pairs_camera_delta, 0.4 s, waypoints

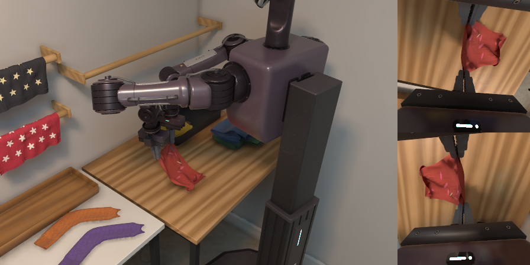R -117 35 1576, -2 87 49, -90 -23 37, 3. L -166 92 1488, 8 81 58, 90 20 -39, 2. Base. Camera 1822, 3 -84 -54

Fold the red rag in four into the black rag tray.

R: position x=+1 y=-34 z=-23 grip=-3 | L: position x=+1 y=-34 z=-22 grip=-2 | base forward=+0 left=+0 turn_left=+0.0
